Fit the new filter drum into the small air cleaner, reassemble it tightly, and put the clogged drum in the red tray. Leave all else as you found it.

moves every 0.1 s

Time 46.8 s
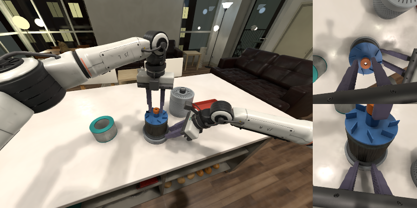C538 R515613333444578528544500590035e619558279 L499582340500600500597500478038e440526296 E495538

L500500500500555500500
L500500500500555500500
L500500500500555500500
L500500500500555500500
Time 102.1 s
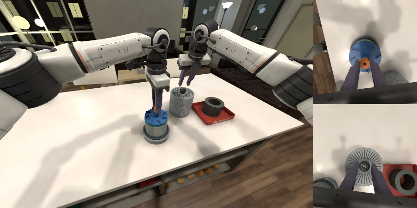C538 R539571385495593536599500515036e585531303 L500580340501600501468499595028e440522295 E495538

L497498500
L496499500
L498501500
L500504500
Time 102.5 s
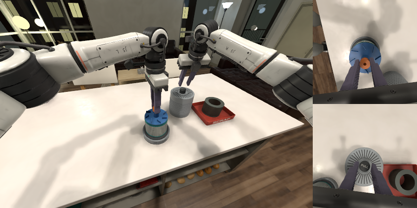C538 R539571385495593536599500515036e585531303 L499580340501600500468500595028e439522295 E495538

L500505501
L500508501
L500510501
L500501501
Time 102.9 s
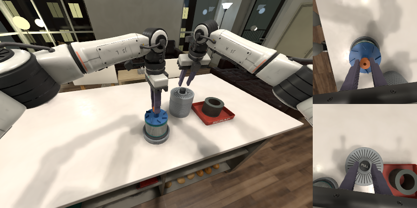C538 R539571385495593536599500515036e585532304 L499580340501600501468500595028e439522295 E495538

hold
hold
hold
hold
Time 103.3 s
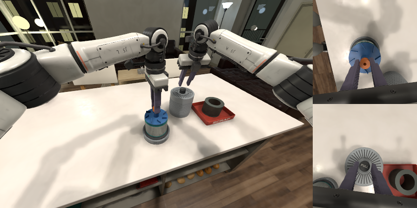C538 R539571385495593536599500515036e585531303 L499580340501600500468500595028e440522295 E495538

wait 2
L500501499
hold
L501502499
hold
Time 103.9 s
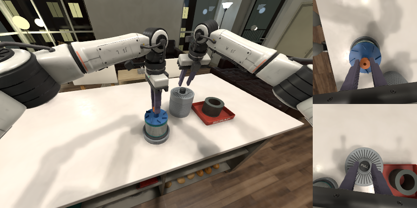C538 R539572385495593536599500515036e585531303 L500580340501600500468500595028e439522295 E495538

hold
hold
L500502500
L500504500
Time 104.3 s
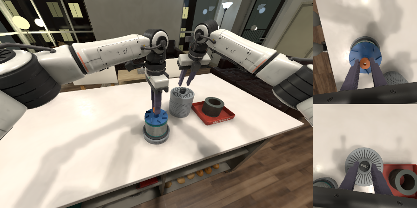C538 R539572385495593536599500515036e585531303 L500581340501600500468500595028e439523295 E495538

L500505500
L500504500
L500503499
hold
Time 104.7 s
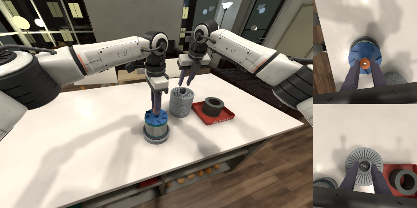C538 R539571385495593536599500515036e585531303 L500582340501600500468500595028e439523295 E495538

hold
L500503500500508500500
L500503500500518500500
L500503500500535500500
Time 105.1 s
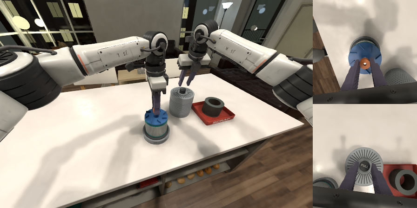C538 R539572385495593536599500515036e585531303 L500582340501600500486500599028e439523295 E495538

L500503500500550500500
L500503500500557500500
L500503500501558500500
L500503500501558500500
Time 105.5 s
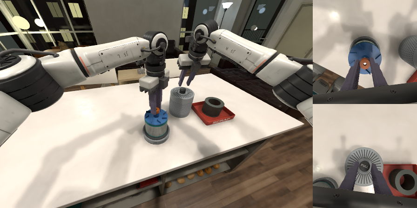C538 R539572385495593536599500515036e585531303 L500582340501600500565500576028e439525295 E495538

L500503499501558500500
L500503499501558500500
L500503499500558500500
L500503499500559500500
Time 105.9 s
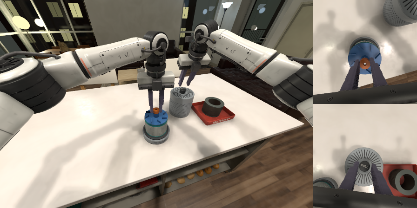C538 R539572385495593536599500515036e585531303 L500582340501600500600499501028e440526296 E495538

L500503499500559500500
L500503499500558500500
L500503499500558500500
L500503499500558500500
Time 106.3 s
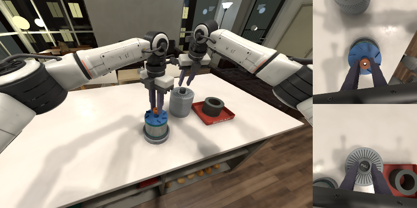C538 R539572385495593536599500515036e585531303 L500582340501600500565500424028e440527296 E495538

L500503499500558500500
L499503499500558500500
L499503499500559500500
L499503499500559500500
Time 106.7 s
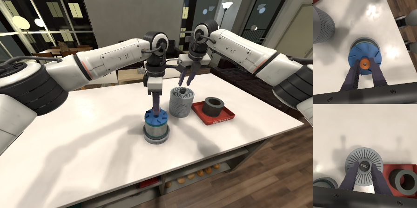C538 R539572385495593536599500515036e585531303 L500582340501600500483500401028e440528296 E495538

L499503499500558500500
L499503499501558500500
L499503499501558500500
L499503499500558501500
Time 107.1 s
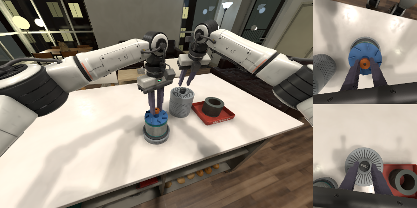C538 R539572385495593536599500515036e585531303 L500582339501600500414501448028e439529296 E495538

L499503499501558501500
L499503500501558500500
L499503500500558500500
L499503500500558500500
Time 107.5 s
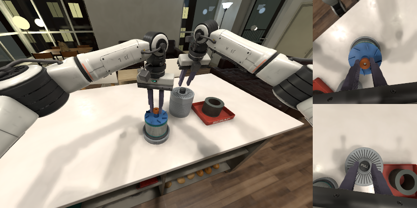C538 R539571385495593536599500515036e585531303 L500582340501600500405501532027e439529296 E495538

L499503500500555500500
L500503500500535500500
hold
hold
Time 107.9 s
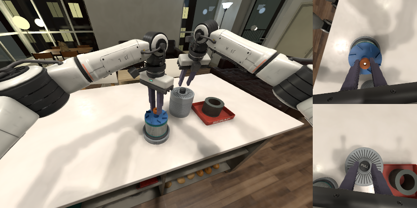C538 R539572385495593536599500515036e585531303 L500582340501600500426501567027e439530296 E495538

hold
L500500500
hold
hold
hold
R500500500500500500522 L500500500500500500510
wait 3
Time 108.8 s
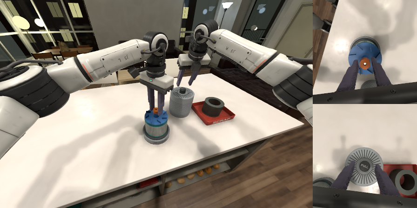C538 R539572385495593536599500515058e585531303 L500582340501600500426501567037e439530296 E495538

hold
hold
L500501500500497500500
L500502500500490500500
L500502500500479500500
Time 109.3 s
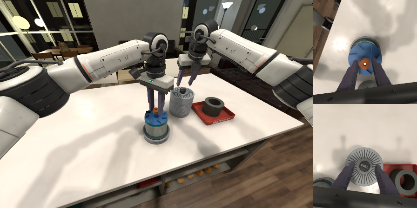C538 R539572385495593536599500515058e585531303 L500583340501600500419501559037e439530296 E495538

L500501500499462500500
L500500499499450500500
L500500499500446500500
L500500500500445500500
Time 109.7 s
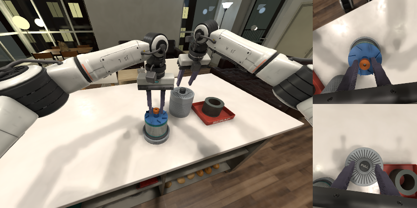C538 R539572385495593536599500515058e585531303 L500583339501600500401501489037e439529296 E495538

L500499501499445500500
L501499501499445500500
L501500500500445500500
L500500500500445500500
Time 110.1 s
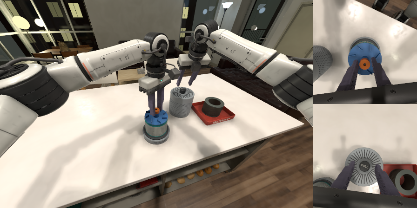C538 R539572385495593536599500515058e585531303 L500583339501600500441500419037e440529296 E495538

L499500500500445500500
L500500500500445500500
L500500500500445500500
L500500500499445499500
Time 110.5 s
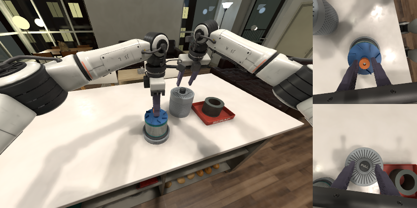C538 R539572385495593536599500515058e585531303 L500583339501600500520500402037e439528296 E495538

L500500500499445499500
L499500501500445500500
L500500500500445501500
L500499500500445500500
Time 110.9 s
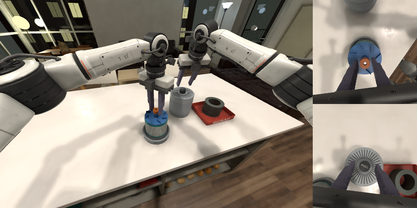C538 R539572385495593536599500515058e585531303 L500583340500600500586500449037e439527296 E495538

L500499500500445500500
L500500500499445500500
L501500500499446500500
L500500500500445500500
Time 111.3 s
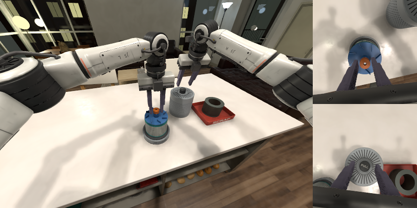C538 R539572385495593536599500515058e585531303 L500582340501600500596499529037e440526295 E495538

L500500500500445500500
L500500500500454500500
L500500500500475500500
hold
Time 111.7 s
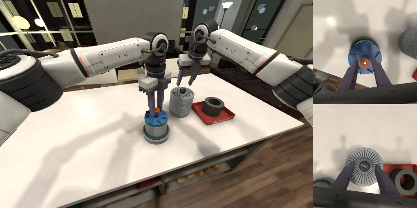C538 R539572385495593536599500515058e585531303 L500582340501600500567499574037e439525295 E495538

hold
L500500500500500500484
hold
hold
hold
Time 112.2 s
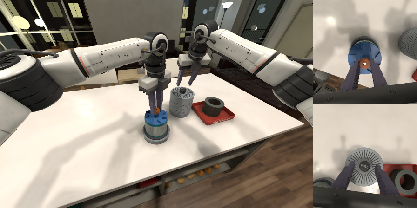C538 R539572385495593536599500515058e585531303 L500582340501600500567499574028e439525295 E495538

hold
hold
L499500499500501500492
L499500499500507500500
L499500499500515500500
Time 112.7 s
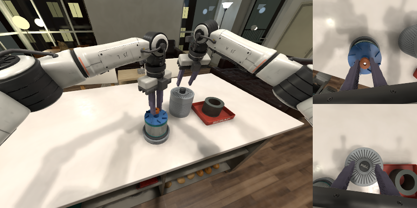C538 R539572385495593536599500515058e585531303 L500582340501600500572499569027e439525295 E495538

L500500499500530500500
L500500499500545500500
L499500499500554500500
L499500499500556500500
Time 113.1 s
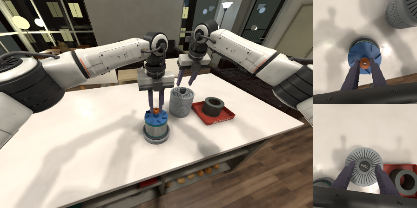C538 R539572385495593536599500515058e585531303 L500582340501600500600499508027e439526295 E495538

L499500499501556500500
L500500499501556500500
L500500499500556500500
L500500499500556500500
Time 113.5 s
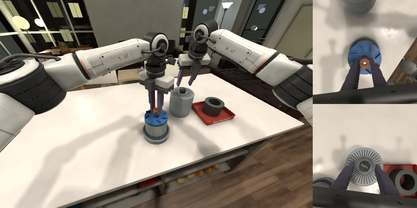C538 R539572385495593536599500515058e585531303 L500582340501600500573500431027e439527296 E495538

L500500500500555500504
L500500500500555500500
L500500500501555500500
L500500499501555500500
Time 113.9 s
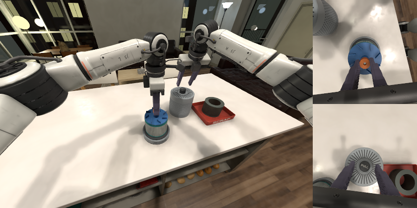C538 R539572385495593536599500515058e585531303 L500582340501600500499500400027e439528296 E495538

L500500499501556500500
L500500499501556500500
L500500499501555500500
L500500499501555500500
